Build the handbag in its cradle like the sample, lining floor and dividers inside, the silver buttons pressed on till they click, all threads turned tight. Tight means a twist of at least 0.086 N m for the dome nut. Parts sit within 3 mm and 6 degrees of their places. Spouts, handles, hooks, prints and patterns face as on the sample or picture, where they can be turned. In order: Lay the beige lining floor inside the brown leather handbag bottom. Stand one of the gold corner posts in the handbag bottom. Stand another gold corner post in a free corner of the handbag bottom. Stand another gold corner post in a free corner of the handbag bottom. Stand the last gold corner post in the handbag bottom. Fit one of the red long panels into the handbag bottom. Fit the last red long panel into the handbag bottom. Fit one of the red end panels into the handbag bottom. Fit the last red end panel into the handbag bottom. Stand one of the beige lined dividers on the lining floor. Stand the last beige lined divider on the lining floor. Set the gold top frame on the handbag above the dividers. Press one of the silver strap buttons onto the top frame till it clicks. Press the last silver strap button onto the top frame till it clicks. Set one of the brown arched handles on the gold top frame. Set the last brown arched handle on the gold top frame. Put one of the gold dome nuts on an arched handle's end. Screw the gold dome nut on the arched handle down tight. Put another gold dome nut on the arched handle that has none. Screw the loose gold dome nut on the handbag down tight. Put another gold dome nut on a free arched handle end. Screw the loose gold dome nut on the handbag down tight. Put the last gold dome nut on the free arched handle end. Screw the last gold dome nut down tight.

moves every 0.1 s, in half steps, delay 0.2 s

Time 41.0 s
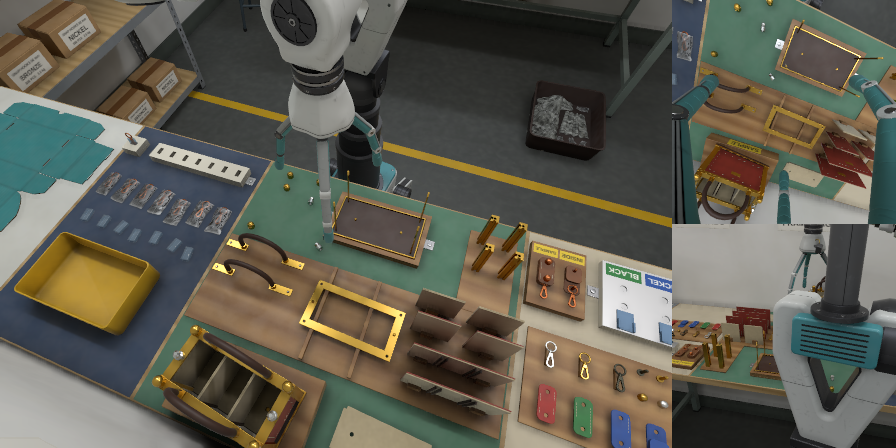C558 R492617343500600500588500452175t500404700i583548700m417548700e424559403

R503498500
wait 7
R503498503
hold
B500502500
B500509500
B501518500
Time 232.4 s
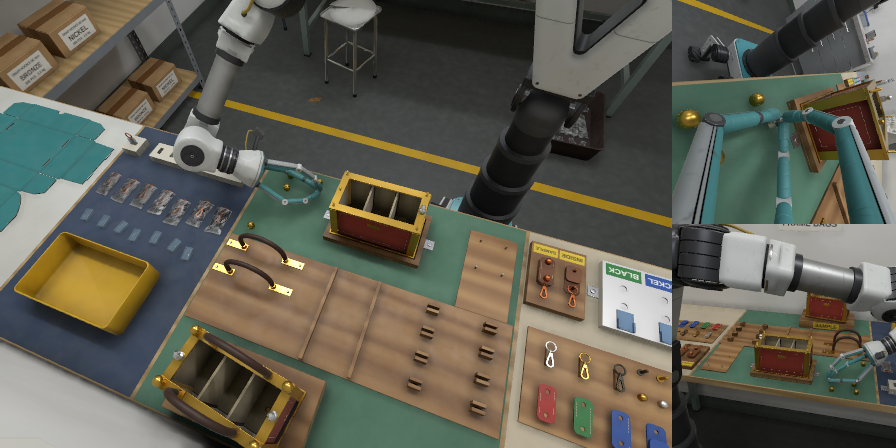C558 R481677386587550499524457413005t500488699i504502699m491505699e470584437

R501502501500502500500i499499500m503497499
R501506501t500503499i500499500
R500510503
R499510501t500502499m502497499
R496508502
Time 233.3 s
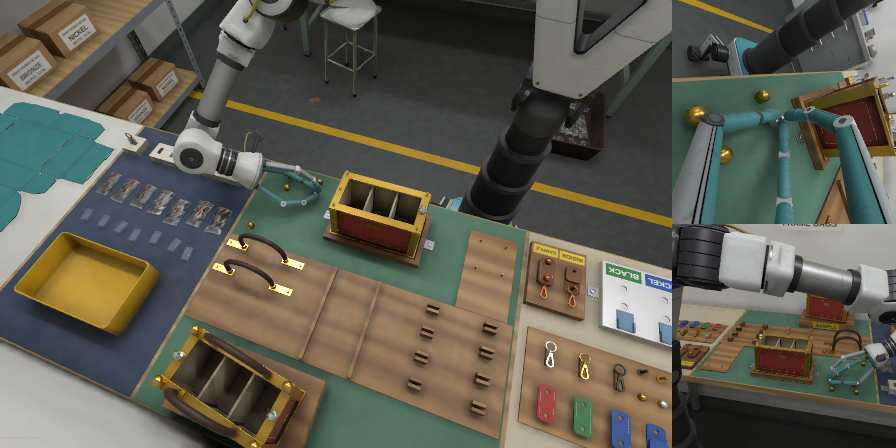C558 R480679386587549499523457413007t500488699i506504699m491506699e471587435

R490500502
R493498502
R496496502t500500501i495497499m502500500
hold
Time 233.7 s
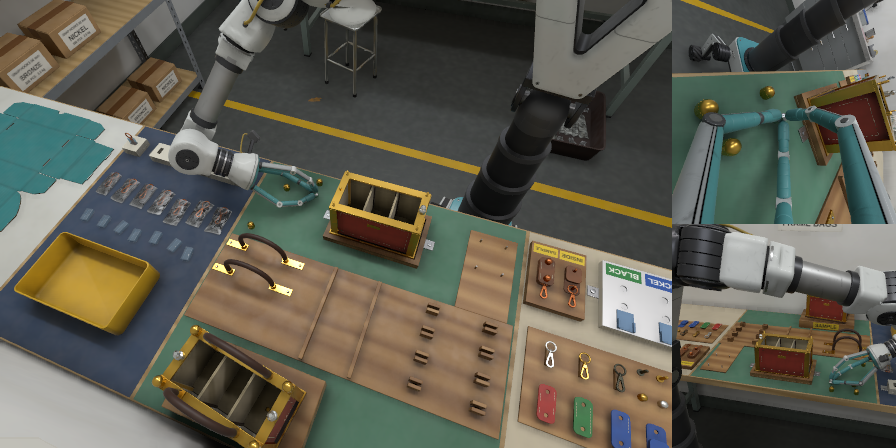C558 R478679386587550499523457413007t500490698i508504700m491504699e471588433

R500496503t500499500m501500500
hold
hold
hold
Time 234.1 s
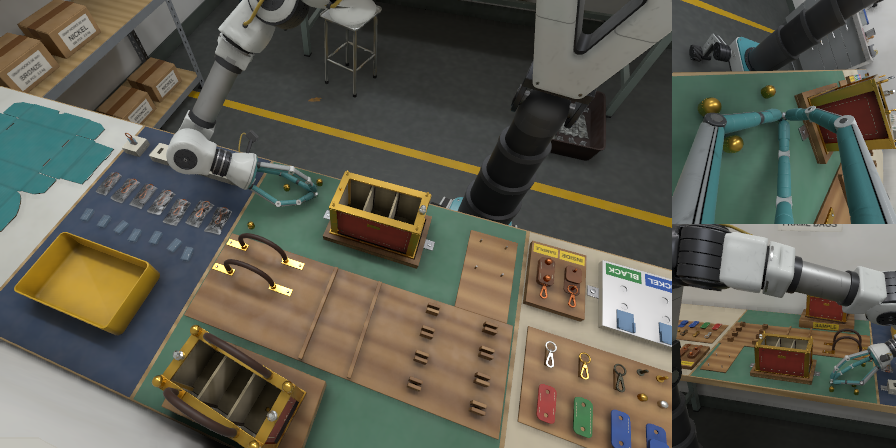C558 R477679386587550499523457413006t500489699i508504700m493504699e471588433

R504496501
hold
Rt500503499i492496496m504498498
Rt500505498i490494495m507496497
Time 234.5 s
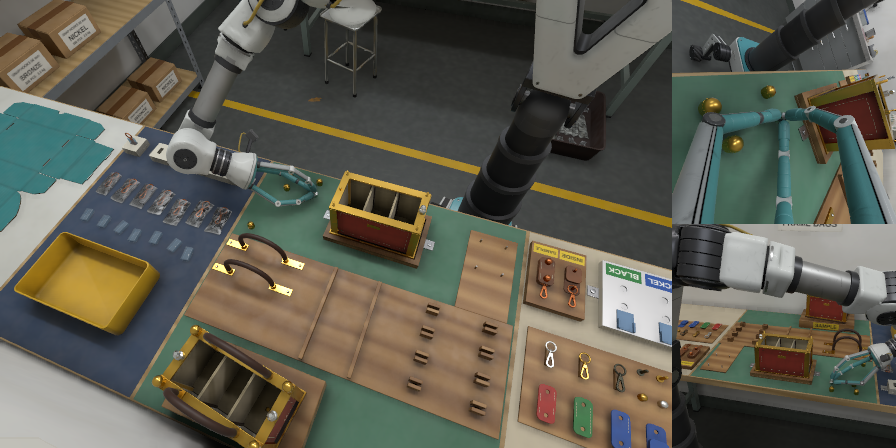C558 R477679386587550499523457413006t500489699i507504700m493504699e471588433

R501496501t500504499i492495497m505497498
Rt500498500i499500499m498501500
Rt500491502i508505501m491505502
Rt500489502i512507501m488507502
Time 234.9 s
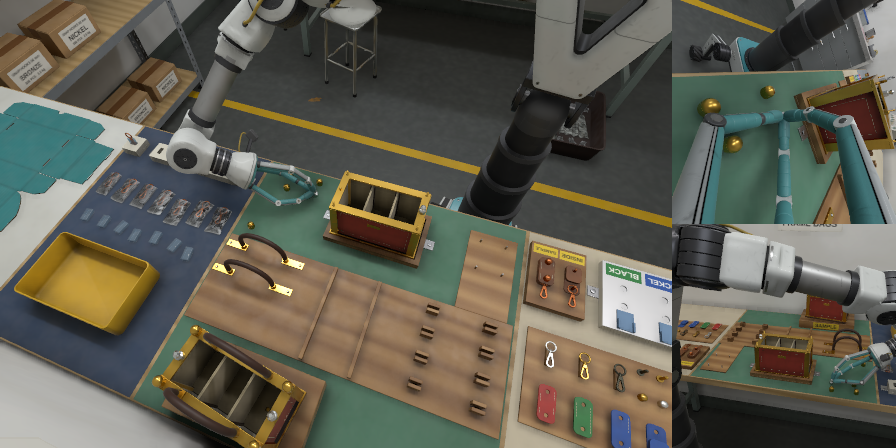C558 R477679386587550499523457413000t500492698i505502699m496503697e471588433

Ri511506501
Ri505503500m495503501
hold
hold
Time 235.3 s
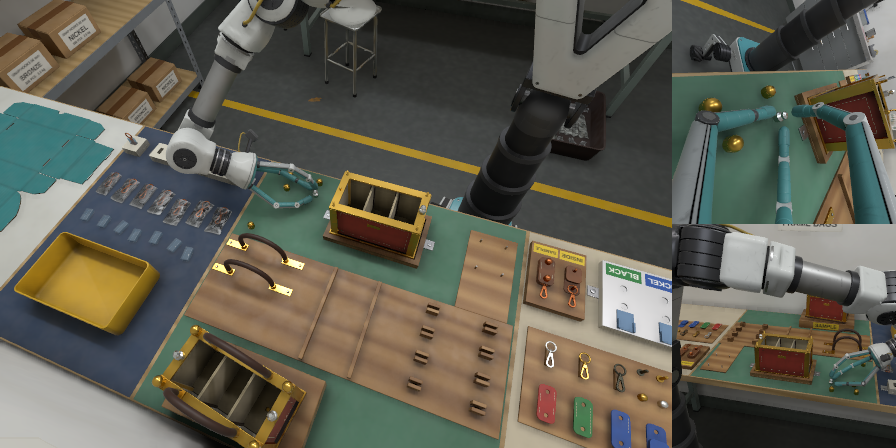C558 R477679386587550499523457413025t500481700i517509700m484509699e471588433

R504496501499500504500
R506494500499500513500
R507490501500500527500
R511484502502500548500
R519482503503500568500
R523480502501500585500
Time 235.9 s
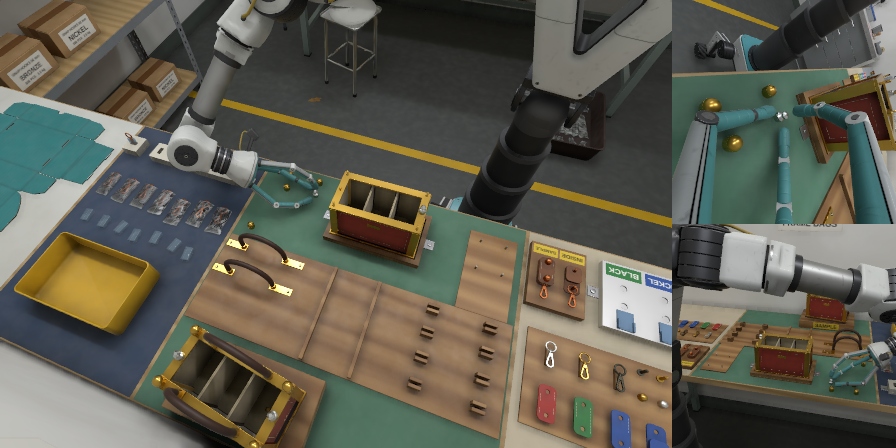C558 R477679386584554499526458413027t500481700i517510700m483510700e470585436

R527480500500498592500
R527480497499498596500
R528484496498498593500
R525488496498500588500
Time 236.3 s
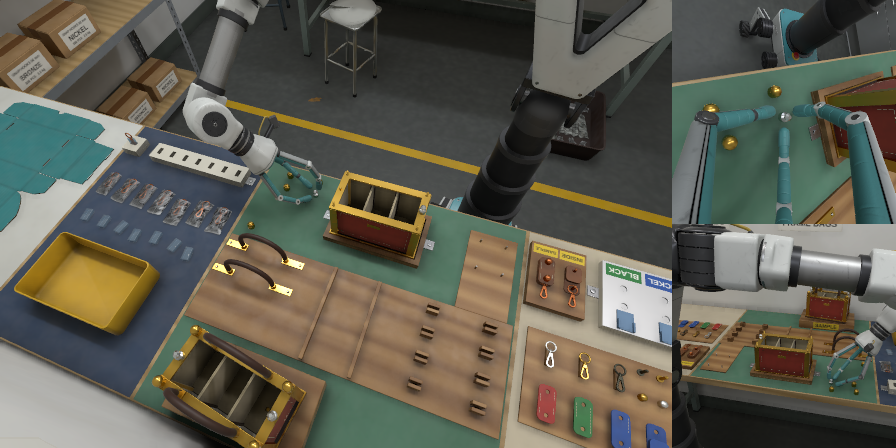C558 R477679387555583500540474412027t500481700i517510700m483510700e471571456

R521492495497500571500
R514494497499500545500
hold
hold
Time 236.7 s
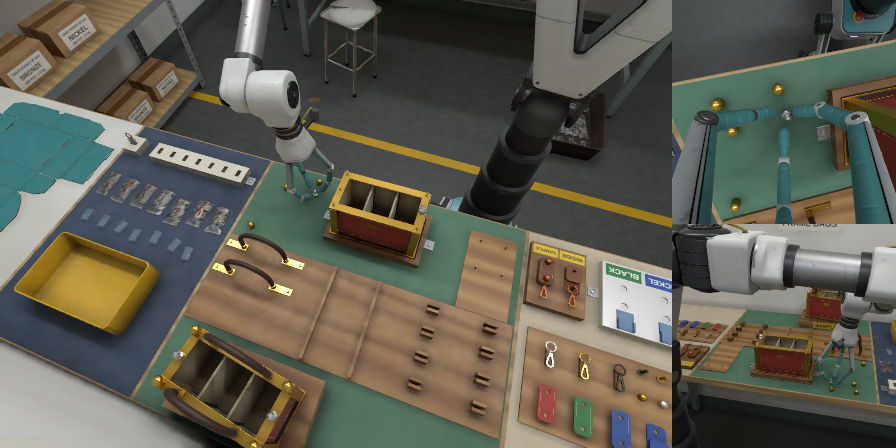C558 R479678386506600500549497413027t500481700i517510700m483510700e475568467

hold
R501498501
hold
hold
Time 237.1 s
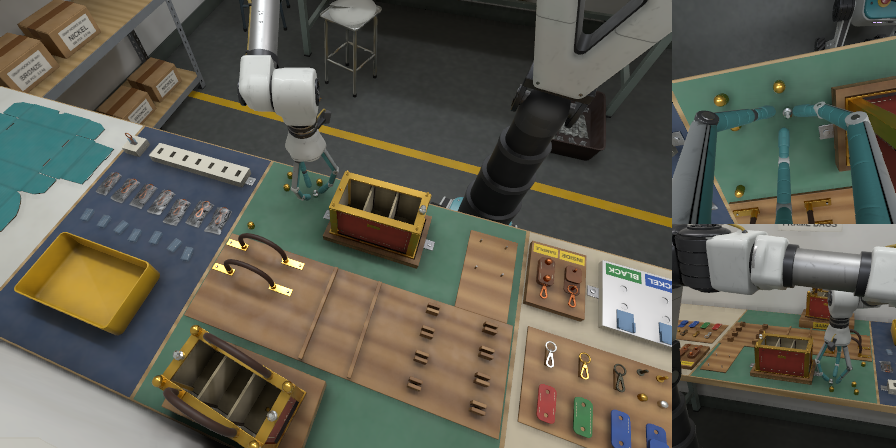C558 R478678386500600500549500413027t500481700i517510700m483510700e475568466

R503492500500476500500t500499500
R503488500499448501500
R504482498499418501500
R504478498500398500500
R506476497500386500500
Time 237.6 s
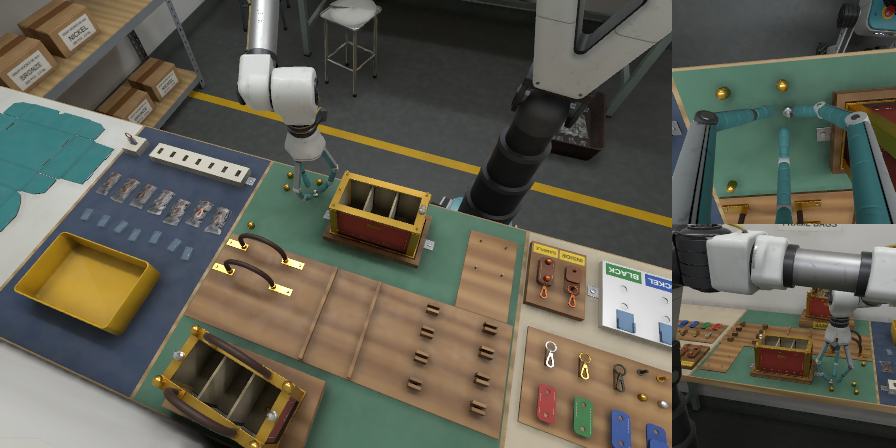C558 R478677386500600500562500421027t500480700i517510700m483510700e475567466

R506476497500382500500
R506478497500380500500
R506478497500378500500
R506480497500378500500
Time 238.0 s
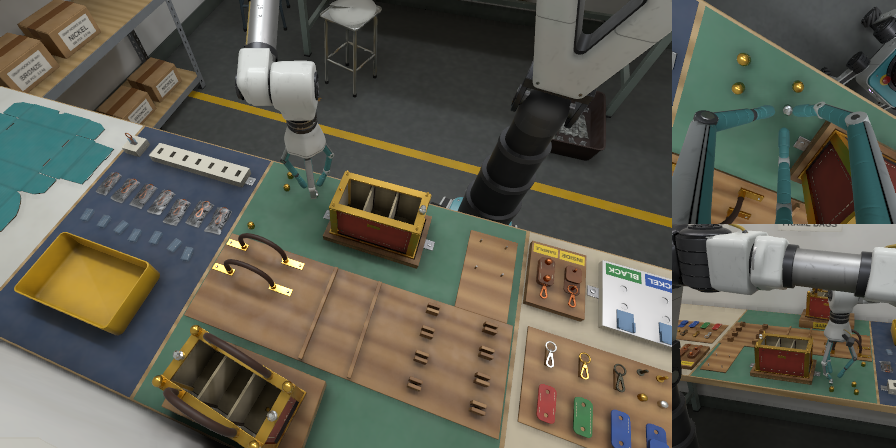C558 R479674385500600500598500479027t500480700i517510700m483510700e475567468

R504480496500378500500
R506484497500378500500
R506486497499378501500
R507492495500378500500
